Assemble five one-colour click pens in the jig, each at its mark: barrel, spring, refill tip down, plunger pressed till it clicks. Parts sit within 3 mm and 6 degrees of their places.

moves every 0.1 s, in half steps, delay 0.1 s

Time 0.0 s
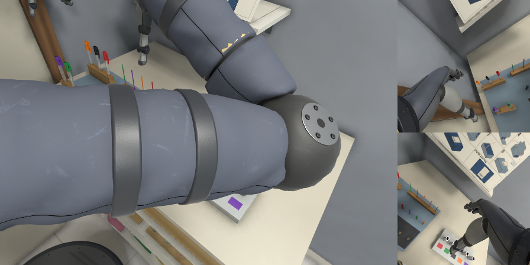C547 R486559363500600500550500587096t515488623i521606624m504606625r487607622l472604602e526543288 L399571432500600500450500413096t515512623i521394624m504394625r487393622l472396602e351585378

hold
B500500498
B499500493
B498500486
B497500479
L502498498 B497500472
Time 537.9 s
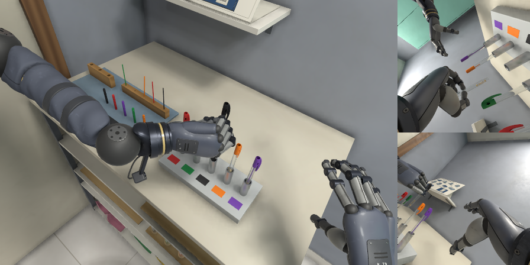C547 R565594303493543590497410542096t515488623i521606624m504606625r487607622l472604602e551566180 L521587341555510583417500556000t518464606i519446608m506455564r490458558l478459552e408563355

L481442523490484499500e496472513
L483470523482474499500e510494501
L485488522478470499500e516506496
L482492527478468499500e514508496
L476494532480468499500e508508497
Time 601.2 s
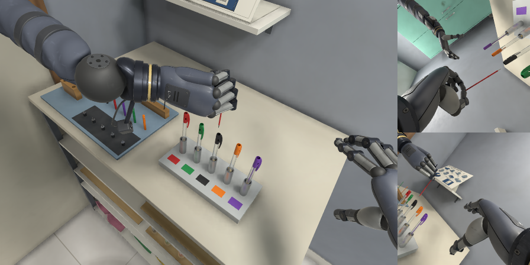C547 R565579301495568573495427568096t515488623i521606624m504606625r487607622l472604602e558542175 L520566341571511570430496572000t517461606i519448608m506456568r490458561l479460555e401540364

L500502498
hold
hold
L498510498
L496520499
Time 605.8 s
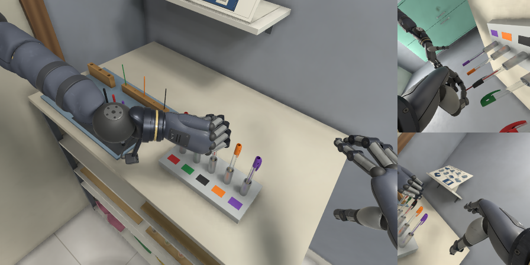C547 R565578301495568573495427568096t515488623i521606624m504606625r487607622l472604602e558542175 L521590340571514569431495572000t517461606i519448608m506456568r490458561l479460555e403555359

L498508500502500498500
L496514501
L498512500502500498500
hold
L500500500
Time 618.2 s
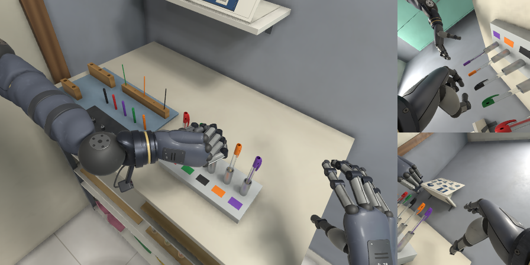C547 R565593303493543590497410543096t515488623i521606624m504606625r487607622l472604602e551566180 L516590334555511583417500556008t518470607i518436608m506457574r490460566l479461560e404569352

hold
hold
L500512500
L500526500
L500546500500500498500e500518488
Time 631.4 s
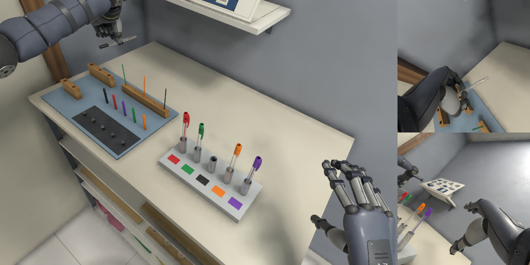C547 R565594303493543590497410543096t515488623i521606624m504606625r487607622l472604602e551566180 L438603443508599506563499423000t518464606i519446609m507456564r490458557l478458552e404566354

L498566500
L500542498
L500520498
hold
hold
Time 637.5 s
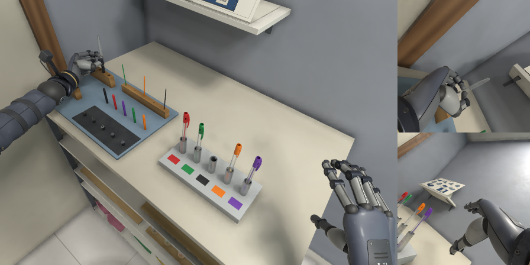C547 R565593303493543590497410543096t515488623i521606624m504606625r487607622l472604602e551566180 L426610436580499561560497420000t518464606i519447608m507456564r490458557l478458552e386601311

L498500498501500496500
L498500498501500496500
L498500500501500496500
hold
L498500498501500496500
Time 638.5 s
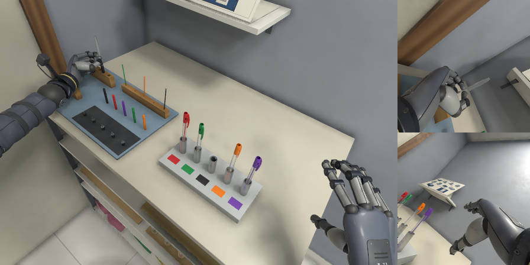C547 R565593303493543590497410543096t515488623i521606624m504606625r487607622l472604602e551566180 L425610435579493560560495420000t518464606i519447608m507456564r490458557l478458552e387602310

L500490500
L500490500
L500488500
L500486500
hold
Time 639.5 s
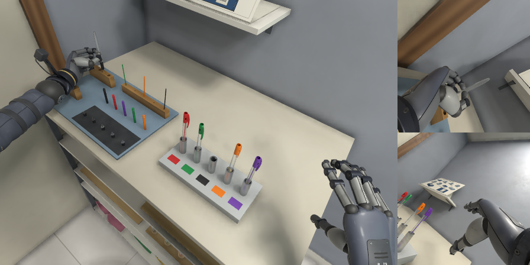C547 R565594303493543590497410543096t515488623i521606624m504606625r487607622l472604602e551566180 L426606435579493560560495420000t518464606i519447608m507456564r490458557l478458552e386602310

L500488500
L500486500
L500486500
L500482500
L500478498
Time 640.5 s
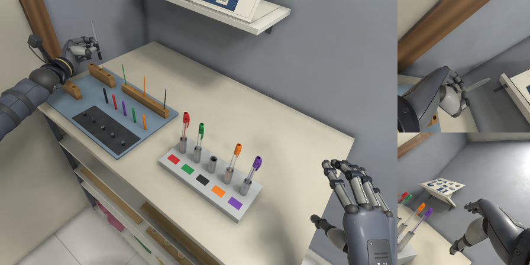C547 R565593303493543590497410543096t515488623i521606624m504606625r487607622l472604602e551566180 L426597435579493560560495420000t518464606i519447608m507456564r490458557l478458552e383601310

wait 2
L500498502496500503500
L505494503493500507500
L507490505488500516500
L511488508483500523500e457480526
L514486510480500527500e451470538
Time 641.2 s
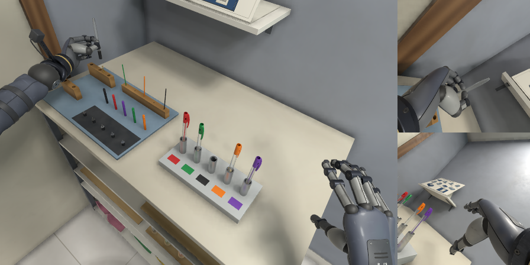C547 R565594303493543590497410543096t515488623i521606624m504606625r487607622l472604602e551566180 L427596436580501561560495421000t518464606i519447608m507456564r490458557l478458552e380600312

L518484510478500530500e452462545
L519484507476500530500
L521486505476500532500
L521486503476500532500t499496498i500504499
L520488501474500532500
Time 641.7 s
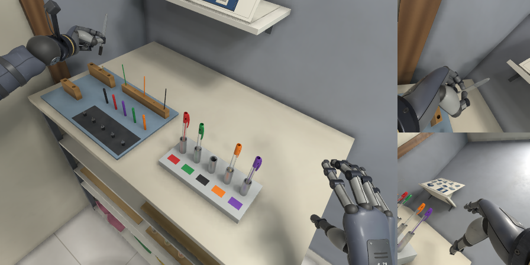C547 R565593303493543590497410543096t515488623i521606624m504606625r487607622l472604602e551566180 L432593438574537557562496422000t518464606i519447608m507456564r490458557l478458552e369588326

L518488499474500530500
L518490497476500530500
L519492495476502532500
L521492495476502532500
L521492493476500530500e533468546
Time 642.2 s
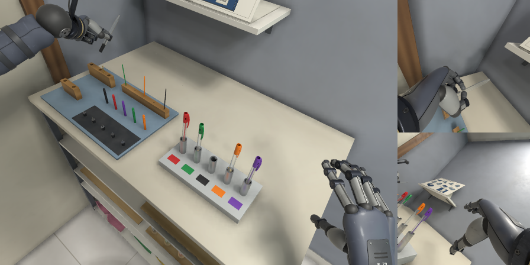C547 R565593303493543590497410543096t515488623i521606624m504606625r487607622l472604602e551566180 L436592437560565546563496423000t517464606i519446609m507456564r490458557l478458552e372582336

L523494493476500530500
L525492490476500532500
L527494490476500532500
L527494488476500530500
L529494488476500530500
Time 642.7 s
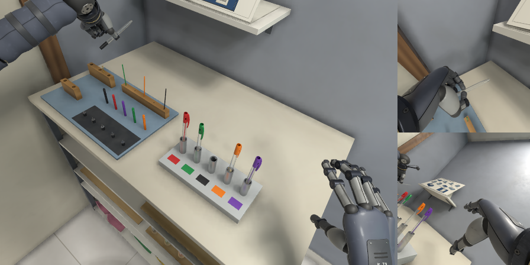C547 R565593303493543590497410543096t515488623i521606624m504606625r487607622l472604602e551566180 L441591434538588530564498423000t517464606i519446609m507456564r490458557l478458552e383574347

L528492486476500530500
L530490481478502530500
L529490480484510529500
L527490480492518525500t501497499i501504497
L523492478497524521500
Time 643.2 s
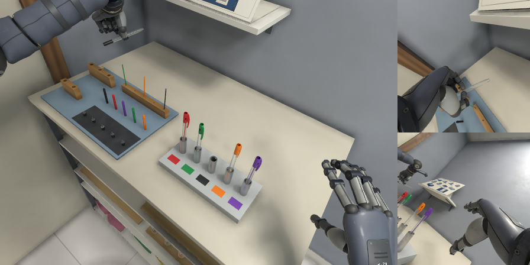C547 R565594303493543590497410543096t515488623i521606624m504606625r487607622l472604602e551566180 L448589429513599511562500422000t517464606i519446609m507456564r490458557l478458552e399567354

L524492474501530518500
L526490470502532516500
L530488467502530516500
L531486465503530518500e497494505
L531486465501530518500
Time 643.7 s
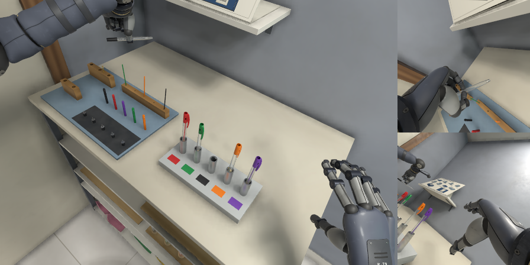C547 R565593303493543590497410543096t515488623i521606624m504606625r487607622l472604602e551566180 L454587422498600510539510409000t517464606i519447608m507456564r490458557l478458552e399566354

L529486465501530518500
L529486465503530518500
L529486465503530518500
L529486465500530516500
L531486465500530516500
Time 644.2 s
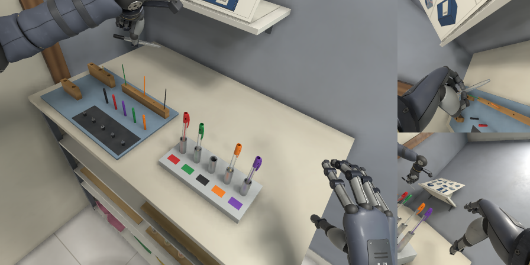C547 R565593303493543590497410543096t515488623i521606624m504606625r487607622l472604602e551566180 L462583413484598515510516402000t517464606i519447608m507456564r490458557l478458552e400565355

L531488465501530518500
L529488465501530518500
L529488465502528516500
L529488465502528516500
L529488465501530518500e509486507
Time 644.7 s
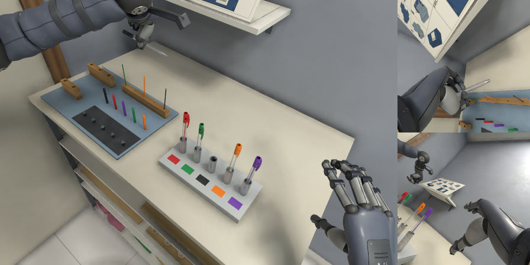C547 R565594303493543590497410543096t515488623i521606624m504606625r487607622l472604602e551566180 L469580404473594522480517403000t517464606i519447608m507456564r490458557l478458552e402563356

L529486465501530518500
L529486465502530516500
L529490463502530516500
L527490466501530518500
L525490466501528518500
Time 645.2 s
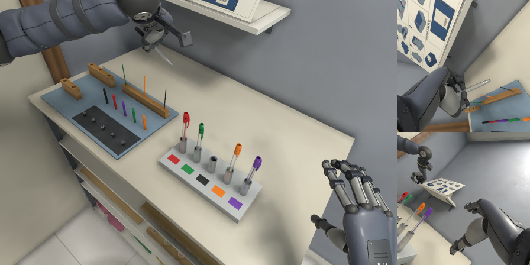C547 R565594303493543590497410543096t515488623i521606624m504606625r487607622l472604602e551566180 L477576394466588532452513413000t517464606i519447608m507456564r490458557l478458552e405561357

L525492466502528516500
L528492468502528516500
L526494468500528516500
L526494468502528516500t502496498
L524494468506528513500
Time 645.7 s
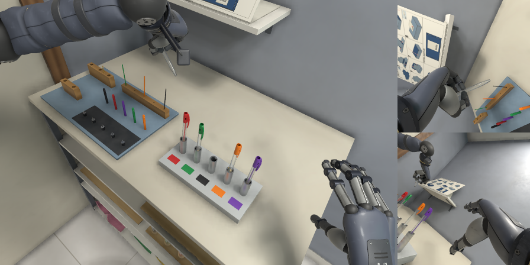C547 R565594303493543590497410543096t515488623i521606624m504606625r487607622l472604602e551566180 L484574386462582543430505429000t517464606i519447608m507456564r490458557l478458552e409559357

L523494466509526509500
L523498466515524504500
L521498467516524500500e498498500
L521500467516524500500e496496503
L522498469516524500500
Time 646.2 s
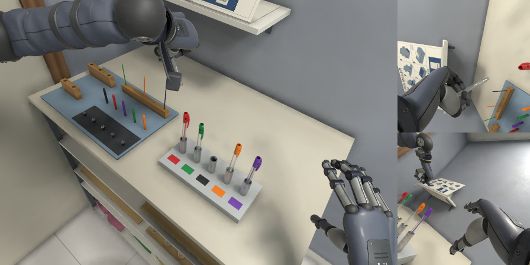C547 R565594303493543590497410543096t515488623i521606624m504606625r487607622l472604602e551566180 L491572378469574560414506449000t518464606i519447608m507456564r490458557l478458552e410558357

L522500469516522502500
L520500469518522501500
L520502469518524499500
L520502471516524500500
L518502471516522502500
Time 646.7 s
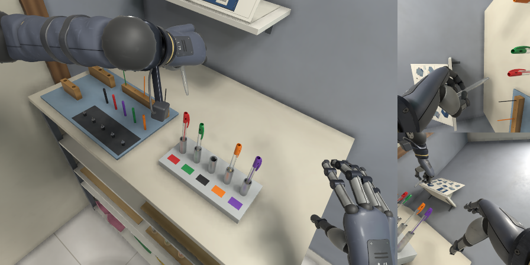C547 R565594303493543590497410543096t515488623i521606624m504606625r487607622l472604602e551566180 L497572370484562576405512470000t518464606i519447608m507456564r490458557l478458552e410558357

L518504471516522502500
L520504471516524500500
L520504473516524500500
L518504473516522502500
L516504473516522502500
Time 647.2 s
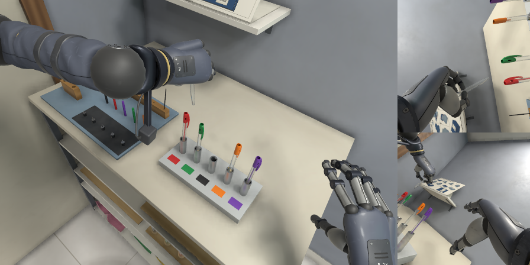C547 R565594303493543590497410543096t515488623i521606624m504606625r487607622l472604602e551566180 L503572362501550587401514493000t518464606i519447608m507456564r490458557l478458552e409559357

L518502473516522500500
L518504473514522500500
L518504473514522502500e495492505
L519502475516522502500
L519502475516522500500
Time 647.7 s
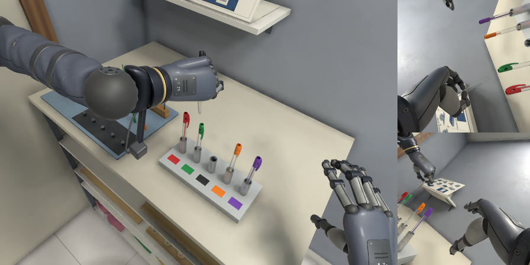C547 R565593303493543590497410543096t515488623i521606624m504606625r487607622l472604602e551566180 L509573355519537591402513515000t518464606i519447608m507456564r490458557l478458552e408559357

L518504473516522500500
L517504475514522502500
L510502486508514501500
hold
hold
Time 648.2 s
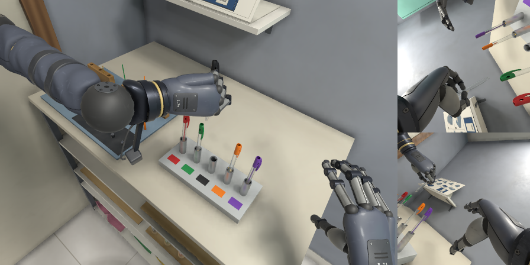C547 R565594303493543590497410543096t515488623i521606624m504606625r487607622l472604602e551566180 L514573349535525590406509534000t518464606i519447608m507456564r490458557l478458552e407559357

L500500500500500500500
L500500498502502500500
L506500489506508501500
L513502482512516500500
L515504480516520500500
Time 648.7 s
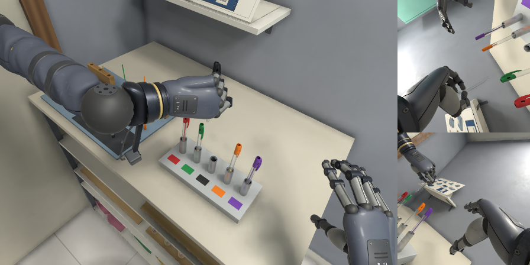C547 R565593303493543590497410543096t515488623i521606624m504606625r487607622l472604602e551566180 L515573348539522590408508538000t518464606i519447608m507456564r490458557l478458552e407559357

L513508482516522502500
L510508484514522502500
L508514487512522500500e486492504
L512544486508522497500e485514496
L514574486503524493500t500497498e483538482
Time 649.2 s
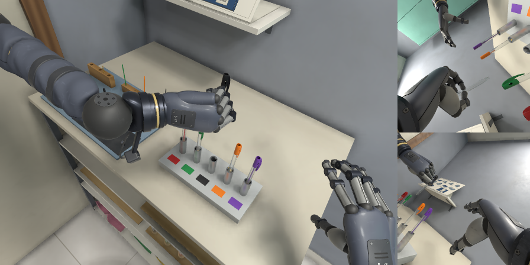C547 R565593303493543590497410543096t515488623i521606624m504606625r487607622l472604602e551566180 L519576343556510582417502556000t518464606i519447608m507456564r490458557l478458552e405557358

L508588489499522492500e476550477
L503582495499520494500e476546475
L500564498499516496500e481536481
L500542500500510498500e488522486
L500522500e495510493
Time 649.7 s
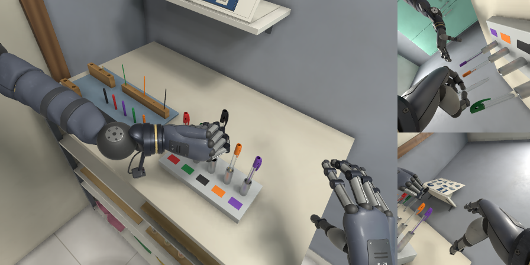C547 R565594303493543590497410543096t515488623i521606624m504606625r487607622l472604602e551566180 L521595340570507571428505570000t518465606i519447608m507456564r490458557l478458552e400568353

hold
hold
hold
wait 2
L500498500
L500496500
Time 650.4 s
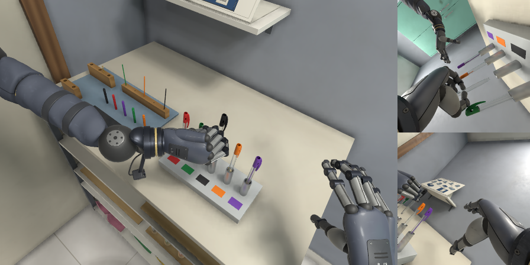C547 R565594303493543590497410543096t515488623i521606624m504606625r487607622l472604602e551566180 L521597340570507571429505570000t518465606i519447608m507456564r490458557l478458552e399569352

hold
hold
hold
L500506500501500496500
L500514500503500492500
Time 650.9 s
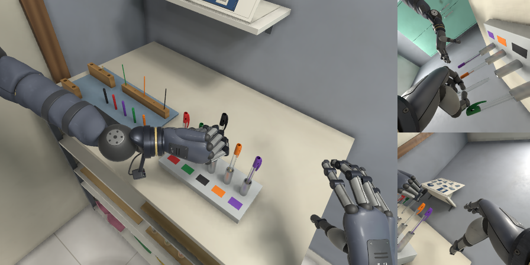C547 R565593303493543590497410543096t515488623i521606624m504606625r487607622l472604602e551566180 L521597340570507571429506570000t518465606i519447608m507456564r490458557l478458552e399569352

L500532498503500492500
L500546500503500493500
L500548498
L500540498
L498530500502500498500
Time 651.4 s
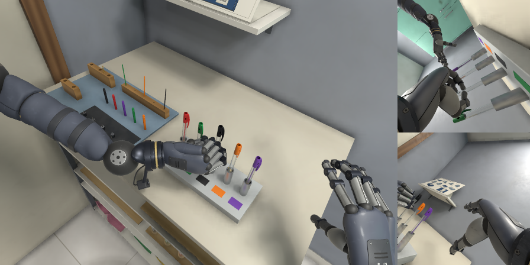C547 R565593303493543590497410543096t515488623i521606624m504606625r487607622l472604602e551566180 L521606340571502571429508570000t518465606i519447608m507456564r490458557l478458552e399576347

L498522500t500498500
L498512498t500499500i500501499
Lt500501500i500499500
Lt500502500i500498500
Lt501504500i500497500
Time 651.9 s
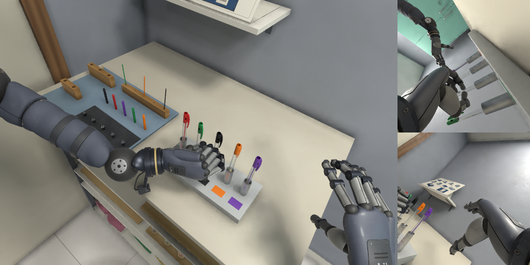C547 R565594303493543590497410543096t515488623i521606624m504606625r487607622l472604602e551566180 L521610340571500571429508570000t518466606i519446608m507456564r490458557l478458552e400578345

Lt500505500i499496500
Lt500503500i499493500m500501504r500502503l500501502
Lt499500500m500500506r500503504l501503503
Lm500500506r500501506l500501503
Lt500499500m499500505r500500505l500500502
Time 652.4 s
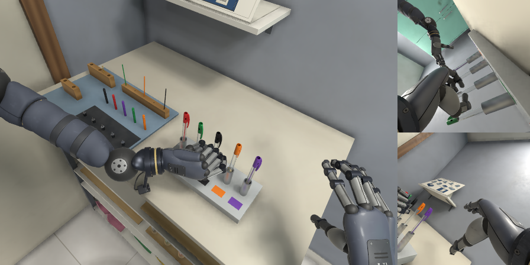C547 R565594303493543590497410543096t515488623i521606624m504606625r487607622l472604602e551566180 L521610340571500571429508570007t518470606i518438608m507456569r490460561l478461555e400578345

Lm499500504l500500502
Lr500500502
Ll501500502
Li500500499r500500501
Ll500500502
hold
L500502500
Ll501500501
hold
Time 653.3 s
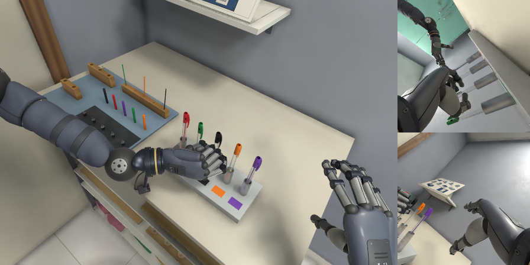C547 R565594303493543590497410543096t515488623i521606624m504606625r487607622l472604602e551566180 L521610340571500571429508570007t518469606i518437608m506456574r490460566l478461559e400578345

hold
L491498491
L481496481e488500502
L469490468e480500501
L464476465e472498500
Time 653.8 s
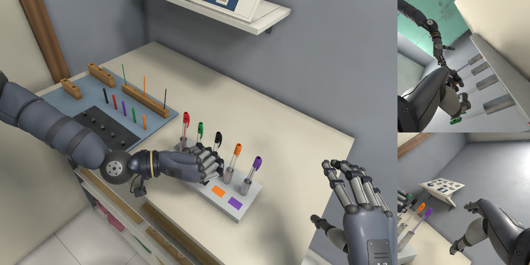C547 R565594303493543590497410543096t515488623i521606624m504606625r487607622l472604602e551566180 L518610337571500571429508570007t518469606i518437608m506456574r490460566l479461560e398578345

L474448476e475488508
L491422491e485476518
L500416500e493470523
L502428502e499470522
L500446500e500476516
